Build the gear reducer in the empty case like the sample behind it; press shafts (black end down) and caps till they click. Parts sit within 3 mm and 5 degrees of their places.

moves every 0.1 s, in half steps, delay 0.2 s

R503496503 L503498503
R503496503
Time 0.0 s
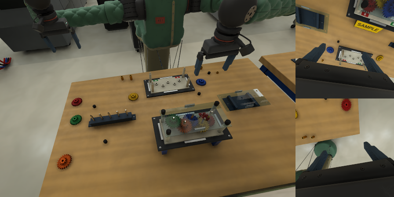C552 R396588399500600500402500481110e331588491 L558592353500600500402500481110e659555427

hold
L500496503
R501498501
hold
R500498503
R500498503
R501500501499502499500
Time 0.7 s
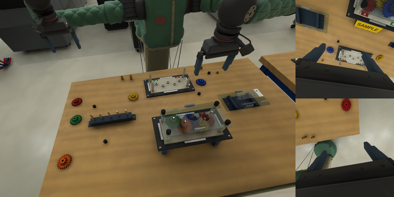C552 R396588399500600500402500481110e331588491 L558592353500600500402500481110e659555427

R501500501
R501500501
R501500501501500499500
R500502500501502499500e502506490 Le490502493
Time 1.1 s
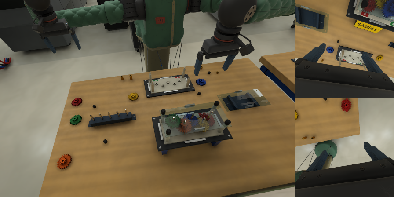C552 R396589398501600500402501482110e331588492 L558592353500600500402500481110e659555427

R500502500
R500502500499502499500
R501502501
R501502501500502497500
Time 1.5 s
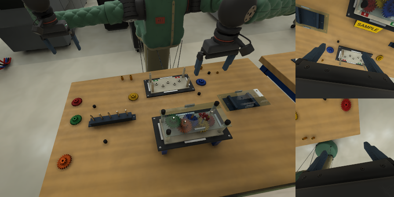C552 R395590398502600500401502483110e331590492 L558592353500600500402500481110e659555427

R500504500e503506492
R500506500501502499500e503508489
R501506499500502497500e501508493
R501504499e503502492
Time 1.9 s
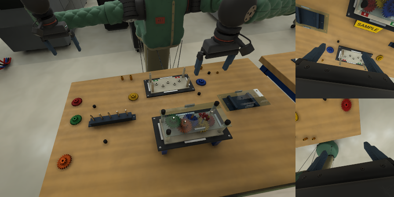C552 R395592397503600501401503484110e331592492 L558592353500600500402500481110e659555428

R501504499500502497500e501504493
R501506499e503504489
R501508499500502497500e503504492
R503508497500502497500e501506493
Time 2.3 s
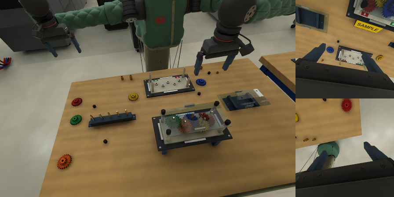C552 R395594396505600501401505485110e331593491 L558592353500600500402500481110e659555428

R503506497500502497500e501502493
R503508497500502497500e503508489
R504508496500502497500e503504489
R504508496500502497500e503504489
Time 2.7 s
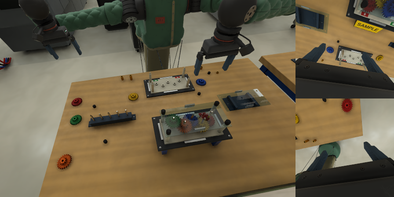C552 R395596395508600501401508487110e331596491 L558592353500600500402500481110e659555427

R504510496501502496500e503506489
R506510497e503510489
R507510496500502497500e503504489
R509510494500502497500e502504490
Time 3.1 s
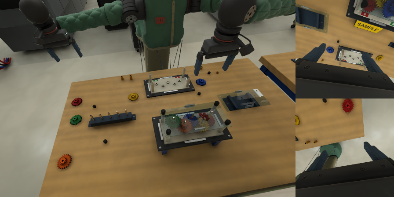C552 R396599394510600502401510488110e332599490 L558592353500600500402500481110e659555428

R507512493500502494500e503506489
R507510493e503508489
R510510493501500496500e503506486
R510510493500500497500e504504484
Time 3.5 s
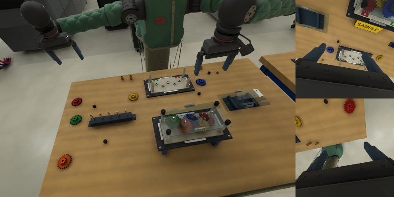C552 R397602392513599502401513489110e332602489 L558592353500600500402500481110e659555428

R511512492500502497500e503506486
R511510492500502497500e503504486
R513512490501500496500e504504482
R514510489500500494500e503504486
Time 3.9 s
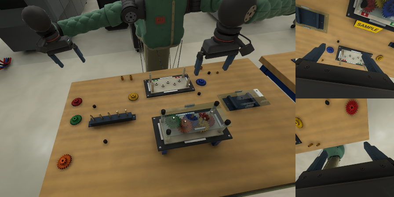C552 R399605390515599503402515490110e333605486 L558592353500600500402500481110e659555428

R516510490e503504486
R516512490500500497500e504502482
R517510489501500496500e506500477
R519510487e506502477
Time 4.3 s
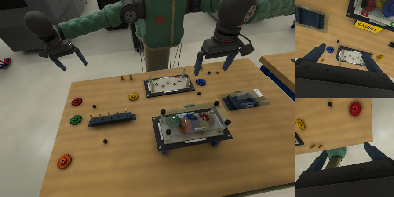C552 R402607387518598503402518490110e334608483 L558592353500600500402500481110e659555428

R520510489500500497500e506500477
R520510489500500497500e506496477
R520508489500500497500e506496477
R521508487500498497500e506496477
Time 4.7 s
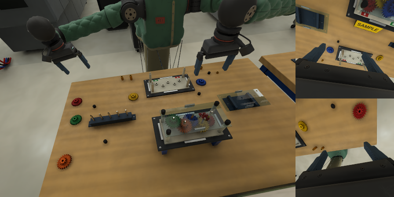C552 R406611384520598504403521490110e335610479 L558592353500600500402500481110e659555428

R524508488500498497500e504498479
R524508488501500496500e504496479
R524508488500500497500e507494473
R524506488500498497500e507496473
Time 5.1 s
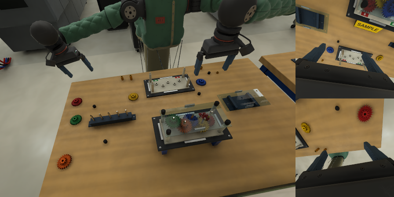C552 R410613380522597505403523490110e337612475 L558592353500600500402500481110e659555428

R527504488e509498472
R527504488500498497500
R527504488
R526504489e513506468
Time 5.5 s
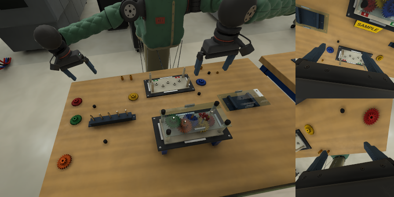C552 R415614377523597505404524489110e338611471 L558592353500600500402500481110e659554428

R527502488500498500500e513504465
R527502488e515504463
R528502486500498500500e516510462
R527500488500498500500e516510465
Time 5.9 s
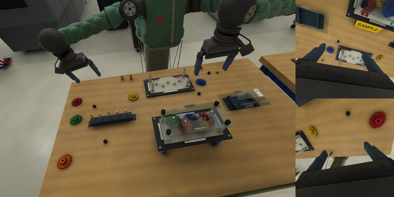C552 R421616373523597506404524488110e340609466 L558592353500600500402500481110e659555428

R527498488e516510465
R527498488500498500500e516508465
R527498488e516506465
R527498488499498501500e516502465
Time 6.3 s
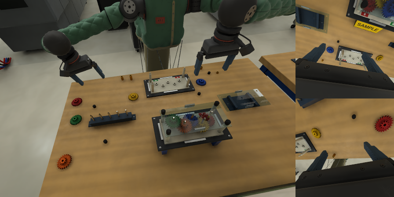C552 R427617370523597507404524486110e342609460 L558592353500600500402500481110e659555428

R527496488499498501500e516502465
R527496488499498501500e517498463
R526494489499498501500e514500469
R524496490499498501500e516494468
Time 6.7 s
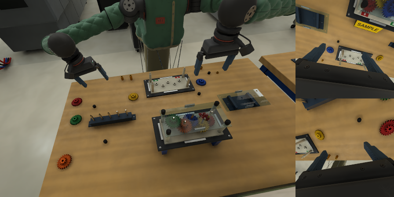C552 R431617367522597507404523485110e344607455 L558592353500600500402500481110e659555428

R523496489500498503500e514496469
R521494490500498503500e516494468
R521492490497498503500e516490468
R521492490497498503500e514488469
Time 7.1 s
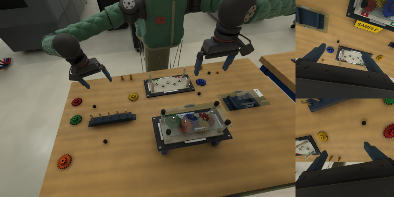C552 R436616365521598507404521484110e346604450 L558592353500600500402500481110e659554428

R520492489499500504500e516490468
R518492490e516486470
R518494493500500503500e513490476
R518492493497498503500e513486476
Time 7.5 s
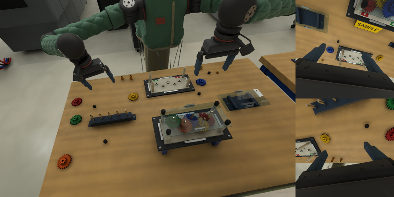C552 R440615362518598506403519483110e347600446 L558592353500600500402500481110e659555428

R517492492499498504500e514486472
R514490492499500504500e512486477
R513490493499500504500e513488476
R513490493499500504500e512480477
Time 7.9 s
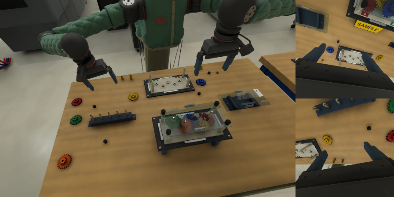C552 R443614360515599506403516482110e349597443 L558592353500600500402500481110e659555428

R511492494499500504500e512484480
R510488493499500504500e510482482
R510490496499500504500e512484480
R509494497499500504500e512488480
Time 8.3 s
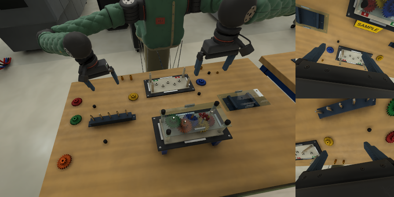C552 R445613358513599505403513482110e350591440 L558592353500600500402500481110e659554428

R509488494499500504500e512480480
R507490493499500504500e509478483
R507490496497502503500e510482485
R504490496497502503500e509486486
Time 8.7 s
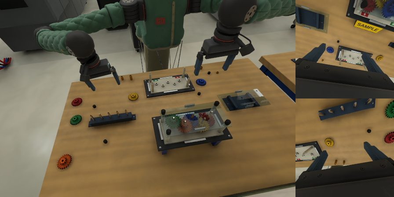C552 R446612357509599504402510482110e351587438 L558592353500600500402500481110e659555428

R503490497499500504500e510484485 Le492500491
R503492497499500504500e511488483
R504492496499500504500e510486485 Le492512491
R503492497499502504500e509482489
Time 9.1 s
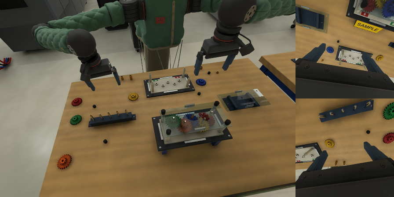C552 R447611355507600503402507483110e352584437 L558592353500600500402500481110e659554428

R501490499e507484490
R501488499497502503500e507488490
R501490499497500503500e509486489
R501494499499500504500e509492486
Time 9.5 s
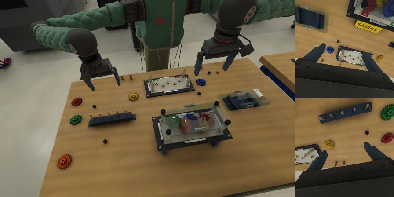C552 R447610354505600502402505483110e352580437 L558592353500600500402500481110e659555428

R501492499e510490487
R501492499500502503500e507486490
R500496500e509496489
R501488499499500501500e507488490
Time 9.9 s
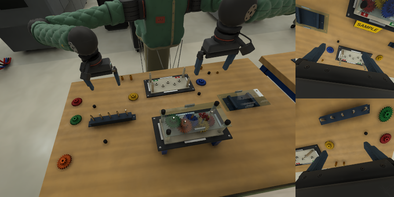C552 R447609354502600501401503484110e353577436 L558593353500600500402500481110e659556427

R500494500497500503500
hold
R501494501
R501494501
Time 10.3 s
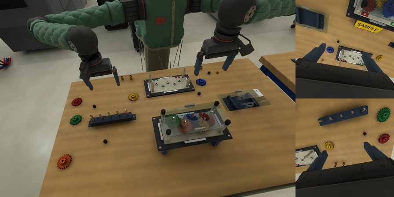C552 R446609353501600500401501484110e353575436 L558592353500600500402500481110e659555427

R500494500500502503500e509490489
hold
R501494501
hold
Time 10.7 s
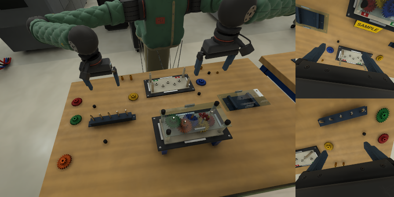C552 R446608353500600500401500485110e353574436 L558592353500600500402500481110e659555427

hold
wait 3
R504492504
hold
hold
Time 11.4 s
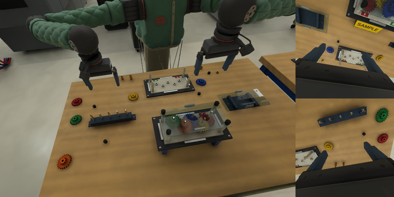C552 R446608353500600500401500485110e353574436 L558592353500600500402500481110e659555427

R501496504
hold
R503496503500500500460 L503498503500500500460
R514500492500500500460 L511504514500500500460
R531506475499500501460 L524512530499500501460
R556516454499500501460 L539526548499500501460
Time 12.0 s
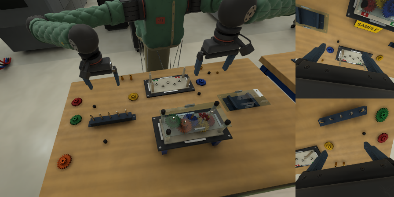C552 R447608352500600500401500485107e354574435 L559593354500600500402500481093e660555428

R574526438500500500460e562500423 L552540564500502500460
R580542433500500500460e567504420 L559548574500502500470
R573552437497500500474e566512427 L559550577
R554554452e551518444 L559550580500502500500
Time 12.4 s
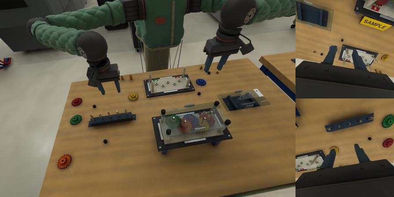C552 R458612342500600501401500485036e364573422 L566599364500600500402500482028e672560436

R531550475e533520465 L557550578
R511532492e521510479 L557550578
R503516500500500500500e514510486 L559554580
R501496501 L560550576501502501500
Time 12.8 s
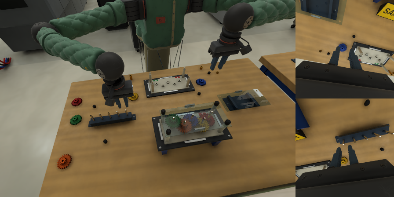C552 R468624333500600500401500485021e371576415 L580612381500600499401500483028e686566449

L559552574
L559558574
R501496501 L557558573501502499500
L554562570e540530567
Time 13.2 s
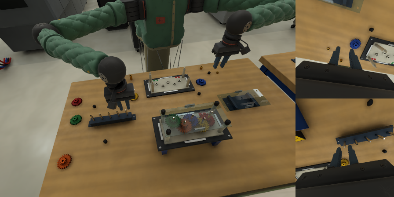C552 R468624333500600500401500485021e371576415 L591623396499600499401499484028e698573464

L549566564
L538560550
L524548533
L510528516500502500500
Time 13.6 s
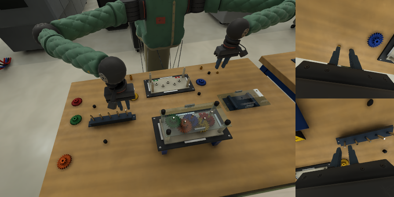C552 R468624333500600500401500485021e371576415 L600635408500600500401500484028e706579478

L503512506
hold
hold
hold
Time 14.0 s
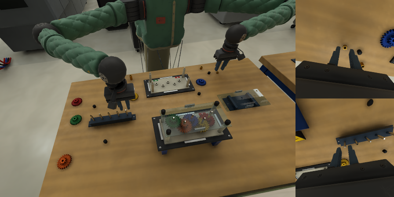C552 R468624333500600500401500485021e371576415 L603640410500600500401500485028e707581481

hold
hold
L500494503
hold
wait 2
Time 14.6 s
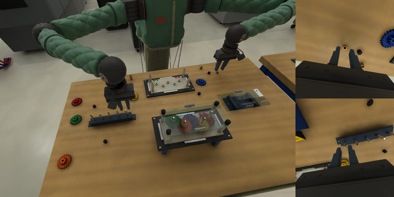C552 R468624333500600500401500485021e371576415 L602640411500600500401500485028e707581481

R500516503
R499536501
R499546501
R501540501
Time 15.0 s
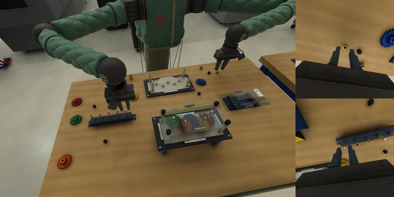C552 R468629333500600500401500485021e371578415 L602640411500600500401500485028e707581481

R500524503
R500506503
hold
R503496503500500500479
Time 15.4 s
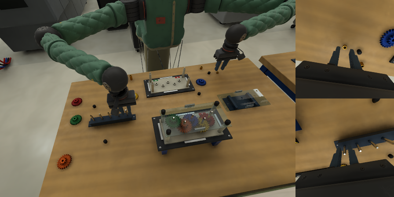C552 R468634333500600500401500485021e371580415 L602640411500600500401500485028e707581480

hold
hold
hold
hold
hold
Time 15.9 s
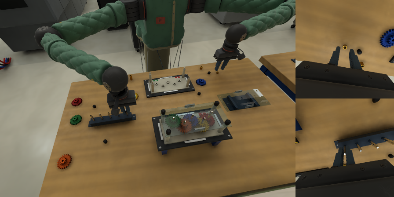C552 R468634333500600500401500485007e371580415 L602640411500600500401500485028e707581480

R500494503
R500472503e507490493
R500446503e510480493
R507414507e513468490 Le496504493
R515400516
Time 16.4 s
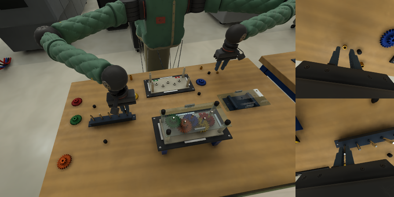C552 R468628333500600500401500485007e371577415 L602640411500600500401500485028e707581480

R538394530
R557420550
R576448563e533478473
R586468570e536482471 L501498501
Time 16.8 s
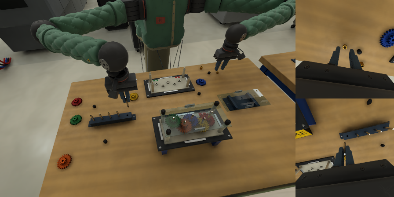C552 R475611339500600499401500485007e373571413 L602640411500600500401500485028e707581481

R590490574e539490468
R591504576e546494464
R588514576
R587518574
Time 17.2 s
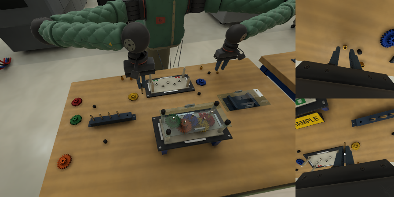C552 R495608355499600499401499485007e380568408 L603640411500600500401500485028e707581481

R588522576
R587524574e556504460
R587528574e563502458
R584530572e565504458
